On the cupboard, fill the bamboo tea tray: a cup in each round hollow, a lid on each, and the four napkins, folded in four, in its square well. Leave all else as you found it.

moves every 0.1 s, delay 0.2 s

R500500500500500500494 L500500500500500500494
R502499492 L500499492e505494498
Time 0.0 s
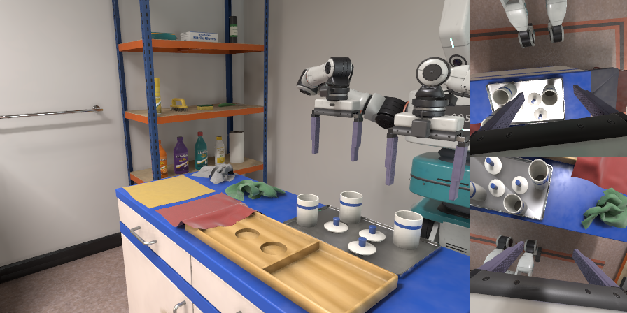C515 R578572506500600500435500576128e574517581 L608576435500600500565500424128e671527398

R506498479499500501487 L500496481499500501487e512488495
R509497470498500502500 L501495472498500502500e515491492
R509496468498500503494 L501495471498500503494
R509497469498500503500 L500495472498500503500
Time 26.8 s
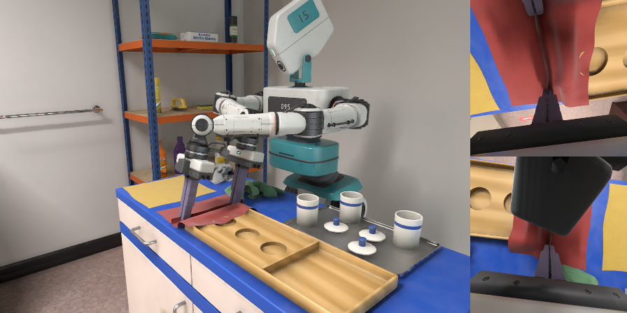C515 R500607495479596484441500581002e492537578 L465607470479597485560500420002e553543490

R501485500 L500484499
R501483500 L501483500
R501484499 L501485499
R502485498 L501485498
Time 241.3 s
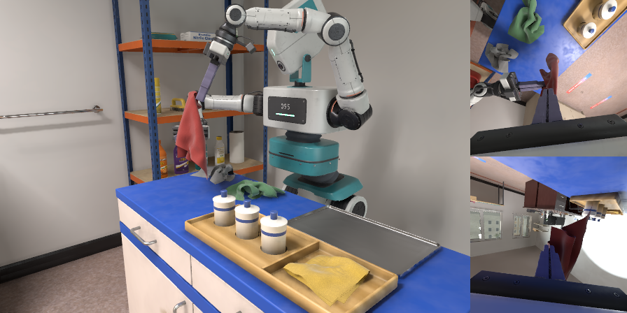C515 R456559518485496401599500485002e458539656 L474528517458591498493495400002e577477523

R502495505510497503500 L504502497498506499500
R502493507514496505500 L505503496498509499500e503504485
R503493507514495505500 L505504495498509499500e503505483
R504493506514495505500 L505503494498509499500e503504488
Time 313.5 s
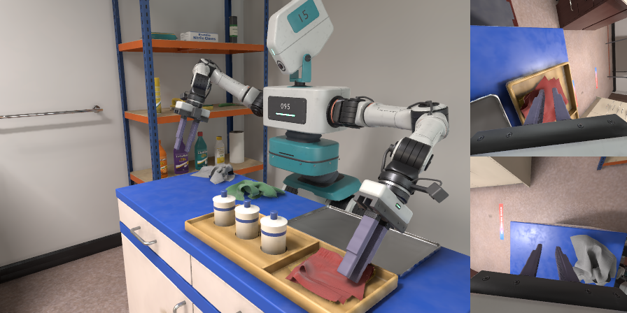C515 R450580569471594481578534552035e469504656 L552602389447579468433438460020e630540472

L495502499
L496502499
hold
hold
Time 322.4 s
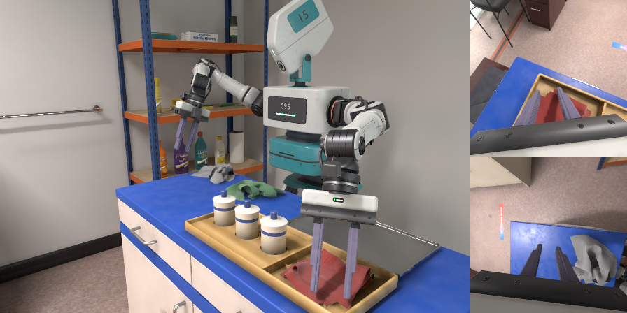C515 R450580569471594481578534552035e469504656 L541602377483589458406499535043e590539471

L500502500
hold
hold
hold
hold
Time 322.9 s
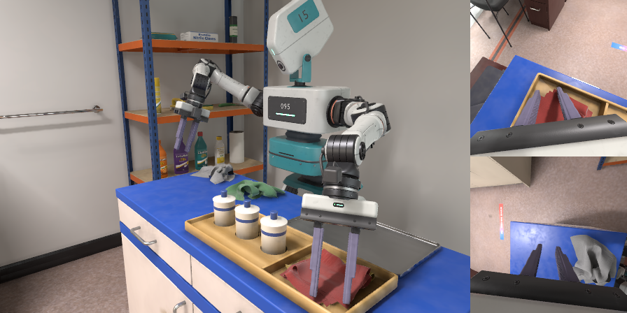C515 R450580569471594481578534552035e469504656 L541604377482589458406498535043e590540471

L500501500
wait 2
L500501500
hold
L500501500
L500501500
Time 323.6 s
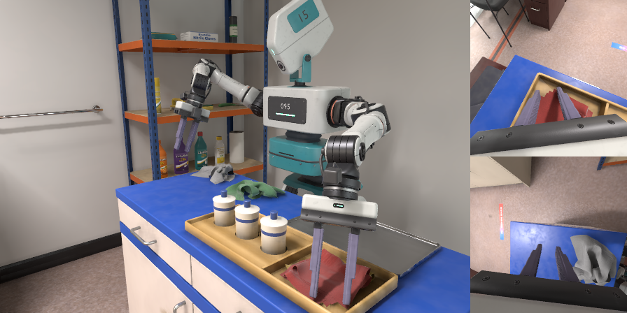C515 R450580569471594481578534552035e469504656 L541605377482589458406498535043e590540471

hold
hold
L500500500501500500493
L500501500
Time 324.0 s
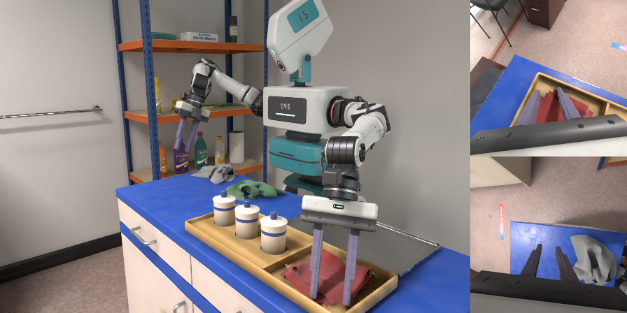C515 R450580569471594481578534552035e469504656 L541605377482589457406498535043e590540471

hold
hold
L501501500500500500494
hold
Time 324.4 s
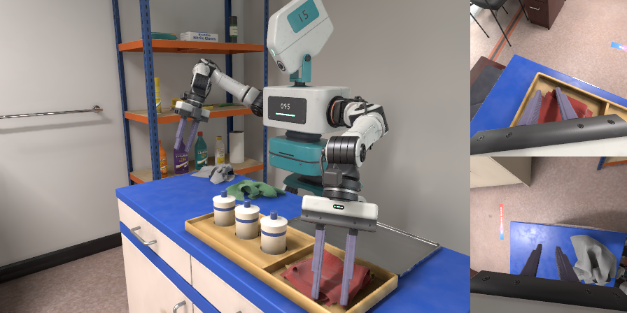C515 R450579569471594481578535552035e469504656 L541605377482589458406497535036e589541471

L501502500500500500494
hold
L500502500500500500494
hold
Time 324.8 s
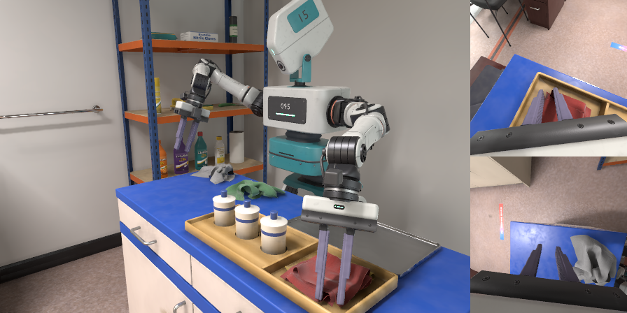C515 R450579569471594481578535552035e469504656 L541605377482589458406497535025e590541471

hold
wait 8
L500497500
L500493500500500500503
L500490500
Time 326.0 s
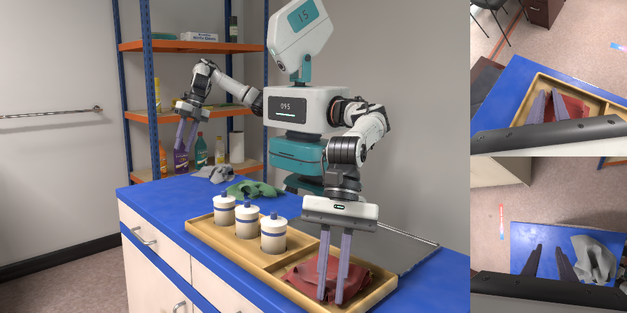C515 R450579569471594481578535552035e469504656 L541605377482589458406497535019e590541471

L500489500
L500488500
L500486500
L501485504501501499500
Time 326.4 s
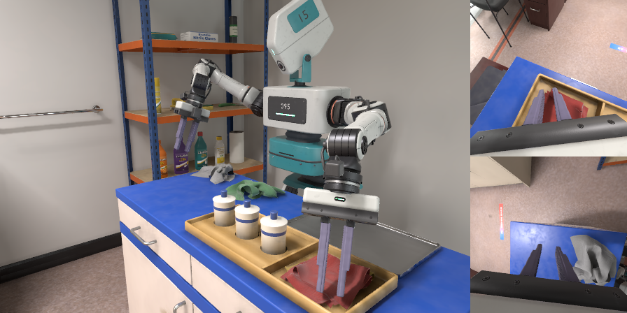C515 R450579569471594481578534552035e469504656 L541601377482589458406497535022e591539471

L503484508502501498504
L505482513
L508481519502501499500
L510481525502501498500
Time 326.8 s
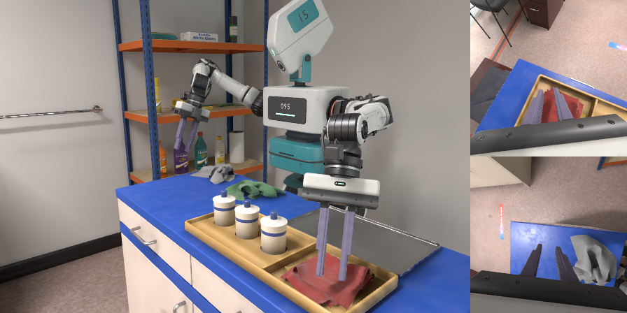C515 R450580569471594481578534552035e469504656 L542594380483590460407498536026e592535471

L508481527502501498504
L508483528503501499500
L508485528503501499500
L506487528504501499500
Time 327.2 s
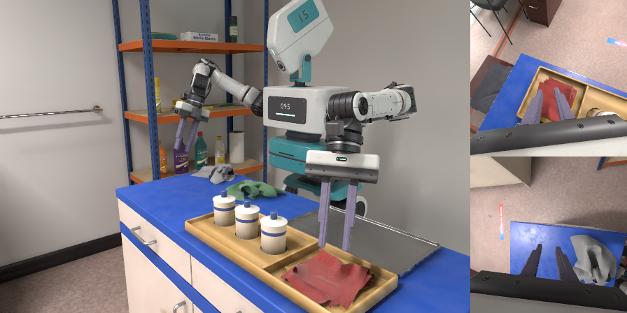C515 R450580569471594481578534552035e469504656 L545585390484591462407499537030e606528470

L504489528505501499500
L503490529505501499500
L502490530505501499503
L501491532505501499500
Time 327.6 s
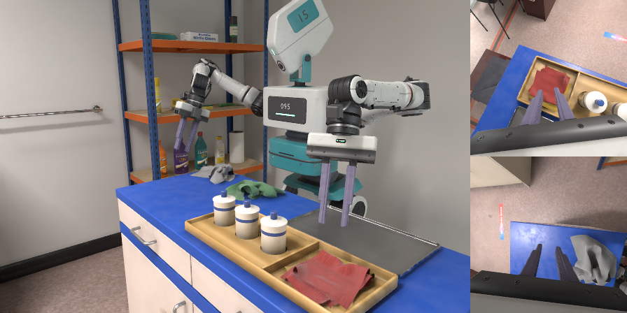C515 R450580569471594481578534552035e469504656 L548580403485593467408498538030e616525472

L500492534505501499504
L499492535505501499500
L498493536505501498500e506494503
L498494537505501498500e506494503
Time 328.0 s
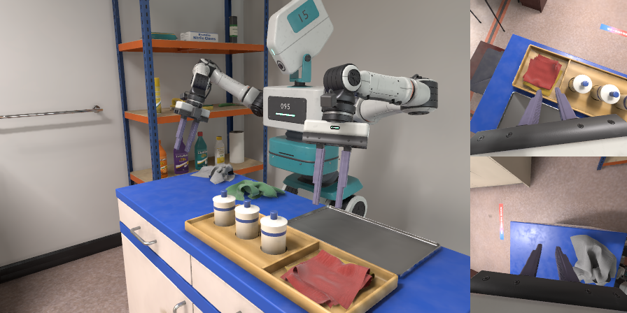C515 R450580569471594481578534552035e469504656 L548576417485595473408497539034e621524473

L497495539505501499500e507496503
L496496540505501499500
L496497539505501499503
L498498524
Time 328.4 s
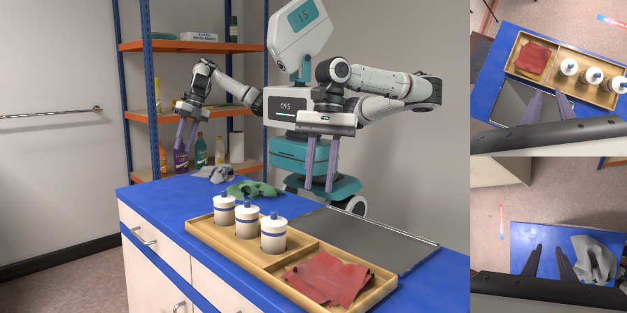C515 R450580569471594481578534552035e469504656 L547573434487597480409496540034e625523474

L499500508502500500500
hold
hold
hold
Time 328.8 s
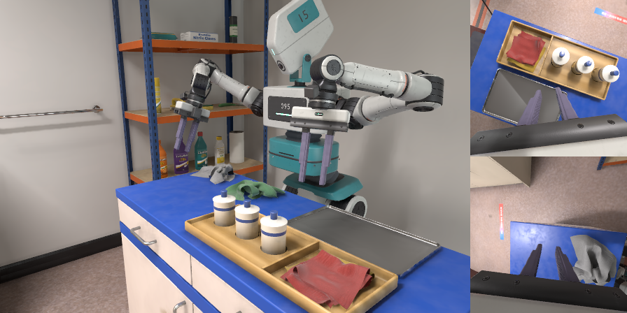C515 R450579569471594481578534552035e469504656 L547572442487598483409495541037e626522474

hold
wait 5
R510500497500499497500 L499500514500505500500
R520500495500498495500 L498501528500509499497
R523500494501498495500 L498501532500510499500
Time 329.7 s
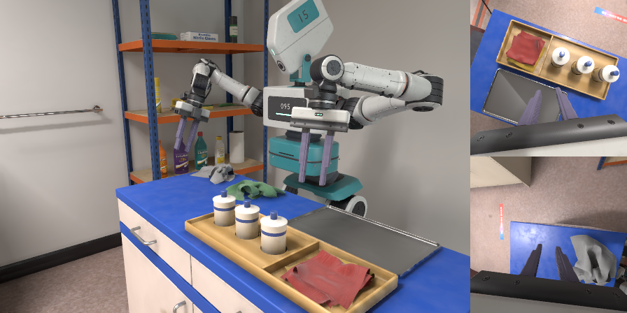C515 R450580569471594481578534552035e469504656 L546573442487598484409495541037e625522474

R523501493501498494500 L498502532501511499500
R523500492501498494500 L497503533501511499500
R524500492500498494497 L497503533501511499500
R524501492500498494500 L497504532501510500500
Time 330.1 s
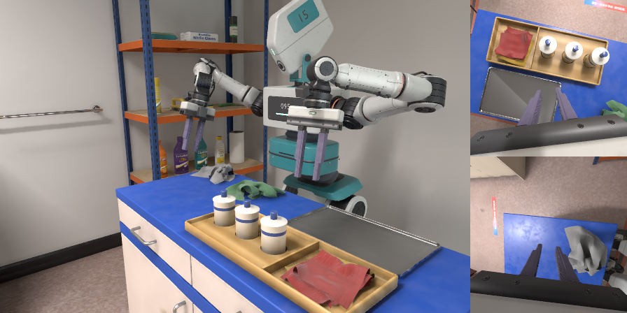C515 R459580566479596481579528554035e468503653 L546573455486598485416497554034e628523475

R524501492501498494500 L497505532501510500500
R523501491501498495500e502496489 L497506532501511499500e499495500
R523501491500498495500e502496489 L497506533500511499500
R524501491500498494500 L497506533500511499500
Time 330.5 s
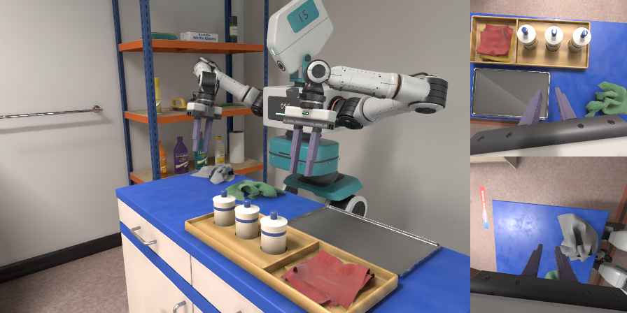C515 R470580563488598482580520557032e468503649 L544575469485598488425497567034e628523475

R524501490500498494500 L497506532501511499500
R523501490501498494500 L497507532501510499500
R524502490501498494497 L497507533501510500497
R525504489500497495500 L497508533500512500500
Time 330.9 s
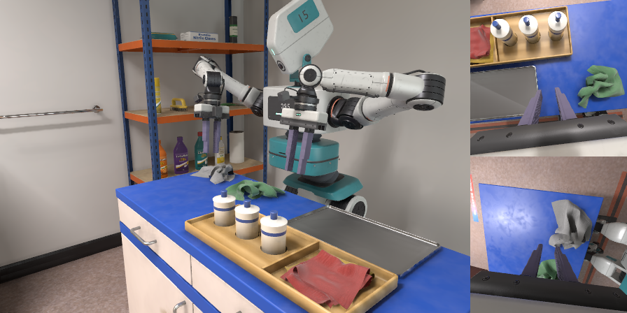C515 R480580558497598482579514559032e469502644 L543578484485598490438498578034e626521475

R524506489500498496500 L497510532500513500500
R524509489500498496500 L496513532500514501500
R524513488500498496500e502501481 L496514532500514501500e489495500
R524517488500498496500 L497515532499514501500e486493500
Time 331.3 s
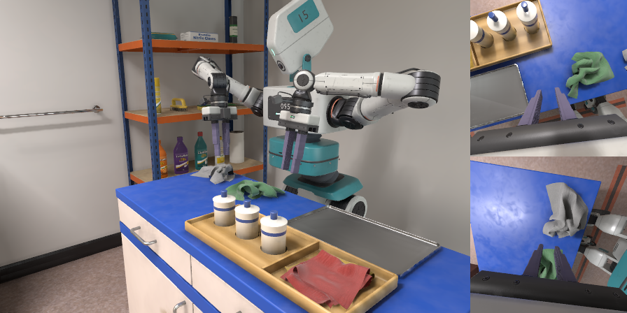C515 R491582554505598483578507562029e468502637 L542581498484598492452499588031e622520474

R524519487500498496500 L497517533499514501500e483495499
R525520487500498496500 L496519533500513501500e479496499
R523519488500498497500 L496518530500512501500
R515512492 L498511519500508501500
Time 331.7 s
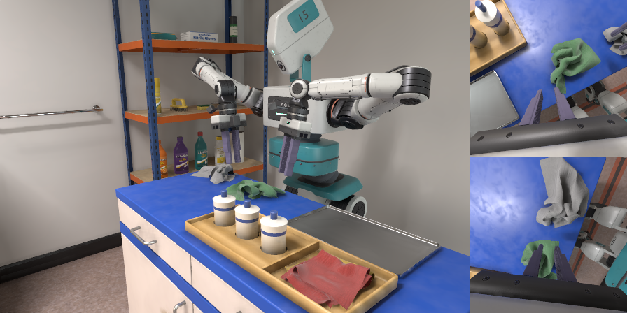C515 R502589548511598484576502565029e469504627 L541588512481598494472500596031e615517474

hold
hold
hold
L500500500
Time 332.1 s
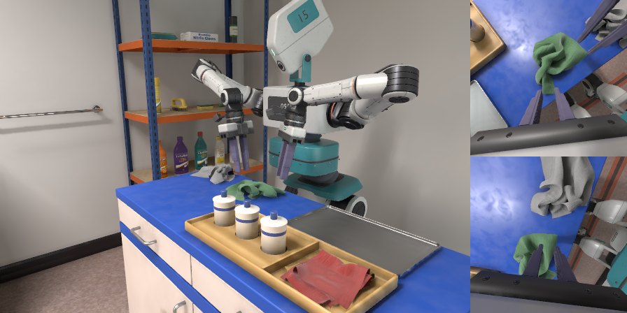C515 R508594545514598484575500566029e470506621 L540593521480598496484500599031e609516474

hold
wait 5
R500505500 L499506499500499500497
R501511500500499499497 L498512498500498500500
R501513501 L497514498500498500500
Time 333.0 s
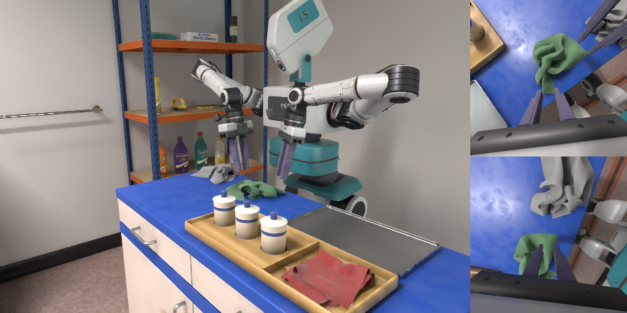C515 R508594545514598484575500566029e470506621 L540593521479598497484500599031e609516474

R501513500500499500500 L497513499500498500500
R501513500 L497513499500498500500
R501512501 L497514498500498500500
R501512501500499500500 L497514498500497500500
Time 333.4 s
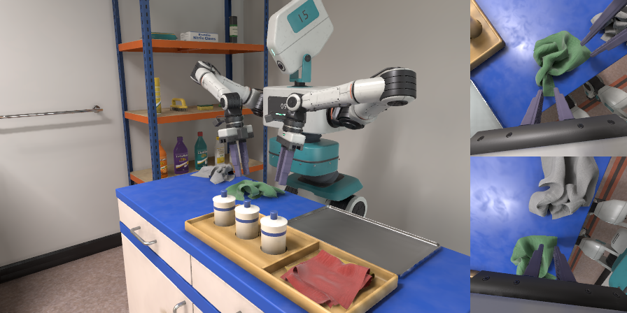C515 R508599545515598484574500567026e469508620 L539599520480598496481500598028e607518473

R501512501 L498512498
R501507500 L499507499500499500497
L499502499500499500497
L500500500500500500497
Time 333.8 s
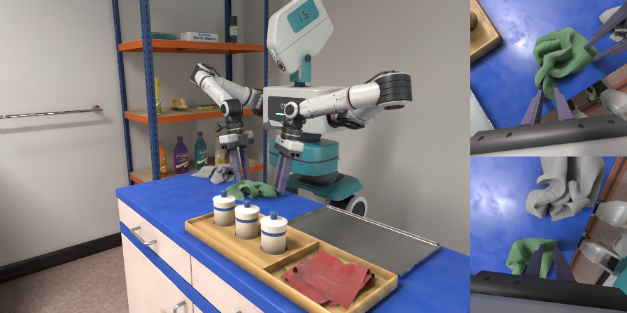C515 R509605545515598485574499568026e468510618 L537605519480598495477500597028e604521472

L500500500
R500500500
hold
hold
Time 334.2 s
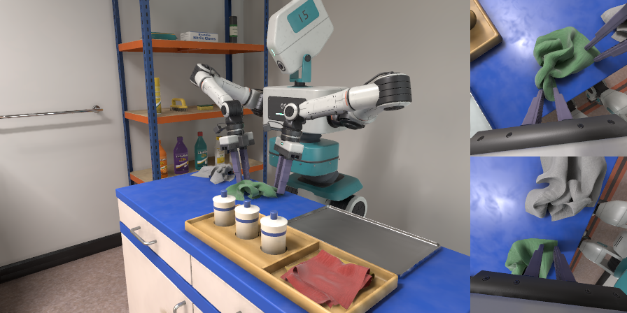C515 R509605545515598485574500568026e468511618 L537605519480598495477500597025e604521472

R500502500 L500501500
R500505499 L499504500
R501507499 L499505500
R501506499
R501505499 L500502500
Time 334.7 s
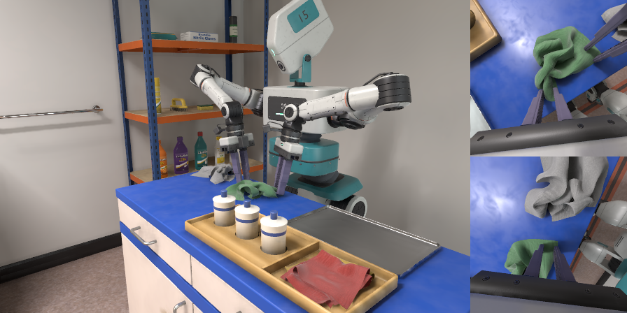C515 R509607545515598485574500568026e468511617 L537606519480598495477500597025e603521472

R501505500 L499503500
L499503500
R500504501 L499502499
L500503499
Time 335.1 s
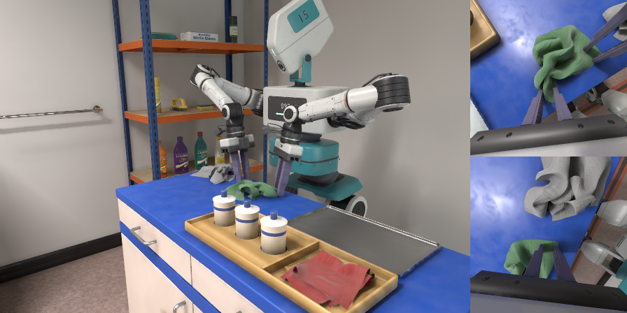C515 R509607544514598484574500568026e468512616 L537607519480598495477500597025e603522472

hold
hold
hold
R500503501501500500491 L500502500500500500493
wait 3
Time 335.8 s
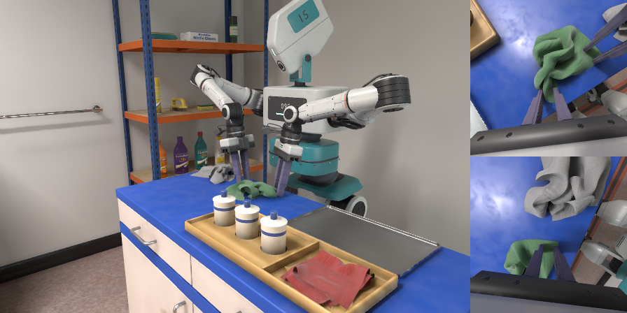C515 R509607545514598484574500568026e468511616 L537607519480598496477500597025e603522472

R500504500
hold
R500503501500500499494 L501503499499500500493
hold
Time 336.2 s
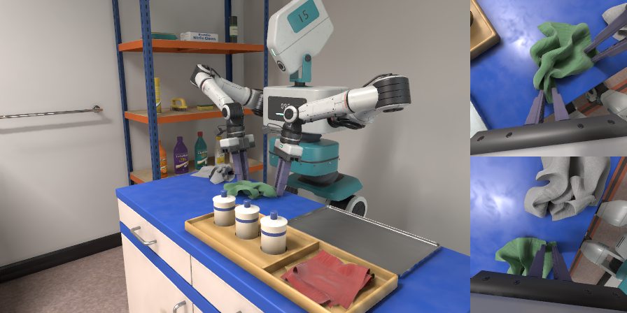C515 R509607544514598485574500568017e468511616 L537607519480598496477500597018e603522472

L501502499500499499493
L501502499500499499493
R500504501501500500494 L500503499500500500494
R500504501501500500494 L500502500500500500494
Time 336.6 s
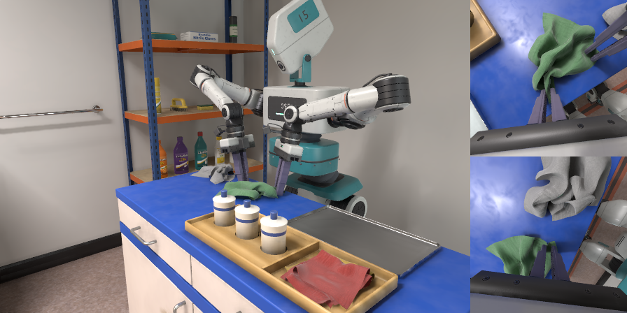C515 R510607544515598484574500568012e468512617 L537607519480598495477500597011e603522472

R500503501501500500495 L500502500500500500495
R500503501500500500495
hold
L500503499
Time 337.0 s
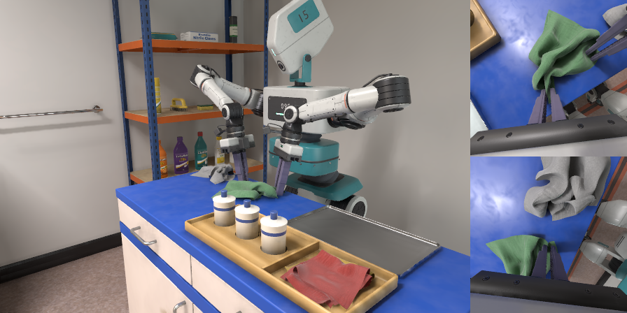C515 R510607545515598485574500568009e468512616 L537607519479598495477500597011e603522472

R500504500
hold
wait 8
R498498500 L499497499500503499500
R497492500 L498491498500506499500
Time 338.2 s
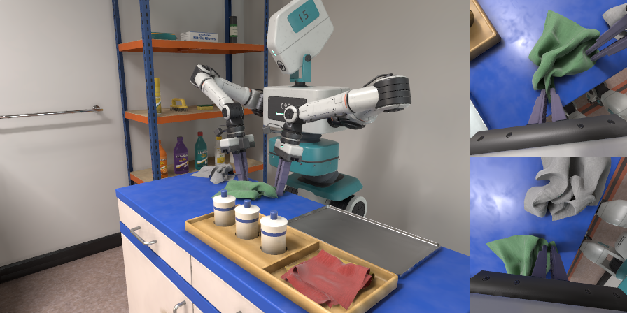C515 R510607544514598484574500568009e468512616 L537607519479598495477500597011e603522472

R497487499 L497486498500507500500
R498486498 L497485498500507500500
R497485499 L497486498500506500500
R496485499501501500500 L497486498500506500500
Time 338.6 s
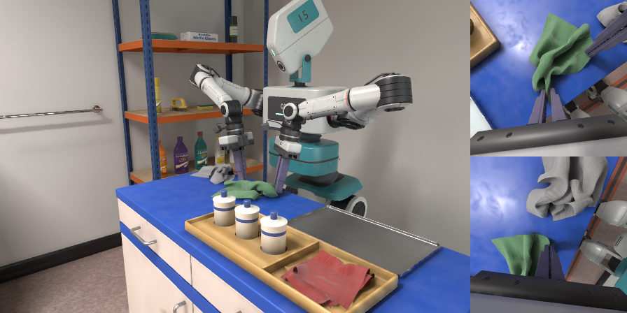C515 R509604544515598484574500568002e468511618 L536604518480598497484500599011e605521472

R496486499 L497486498499507500500
R498488499 L497487498499507500500
R499492499 L498492499
hold
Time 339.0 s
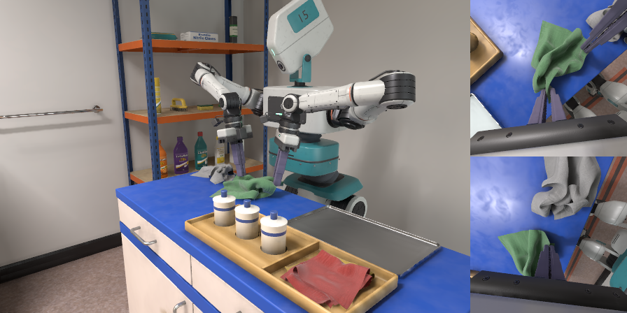C515 R507598544514598485574499567002e469509619 L535598518479598499493500600011e607520473

hold
hold
hold
hold
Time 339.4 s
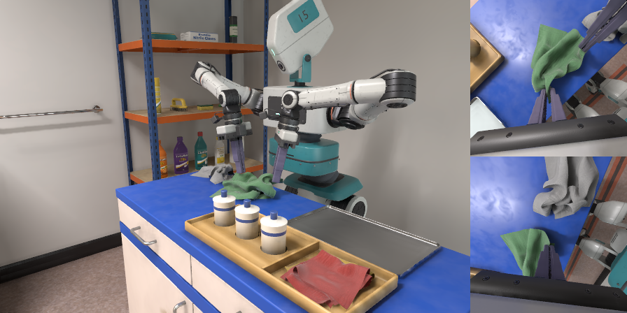C515 R507596544515598485574499567002e469508620 L534595517479598499497501600011e607519473

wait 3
R499498500500500501500 L499498500500501500500
R496487500499501502500 L495487498499507500500
R493476500498502502500 L489475495498512500500e499490503
R491471500497502503500 L487471494498515501500e499489504
R489471499497502503500 L486472493497515501500
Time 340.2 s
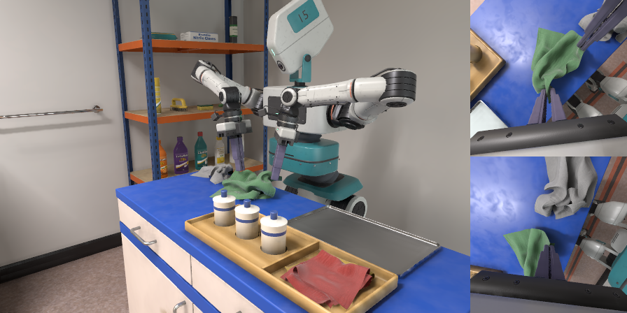C515 R506592544512598484575501566002e469507621 L533592517479598499504501600011e607519473

R489472499498502503500 L486473493497515501500
R488474499498503503500 L484473493498515501500
R487475498497503503500e506489511 L484475493498515501500
R487476498497502503500e506490510 L485477493497515501500
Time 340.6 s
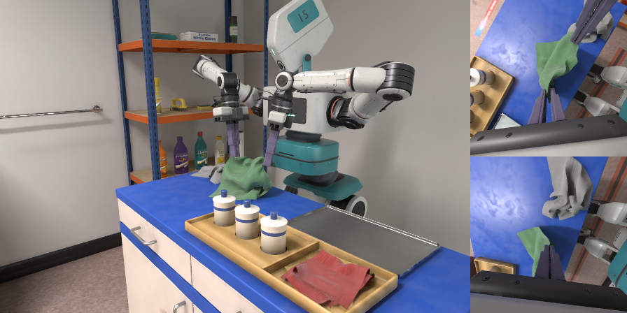C515 R501579543508598480577507564002e471502626 L526579514478598501527505596011e606515474

R486477498498502503500e504492508 L484478493497515501500
R485479498498502503500 L483479493497514501500
R484480497497502503500 L482481493496511502500
R484481497497501504500 L482482493495508504500
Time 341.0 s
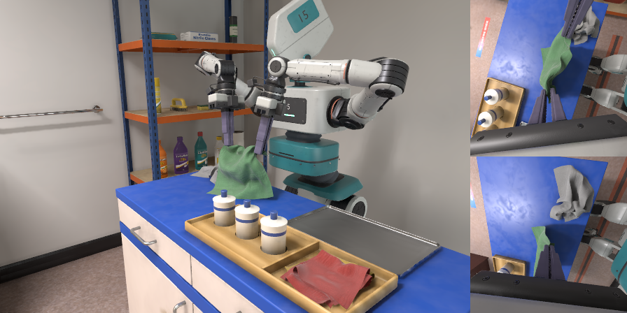C515 R495569543502597476579513560002e473498631 L519569511477597502548509587011e602512476

R483482497497500505500 L482482493495507505500
R481483496497500505500 L482482492495507504500
R479483495496500505500 L480483492495507504500
R479484495496500505500 L479483492495507505500e492493505
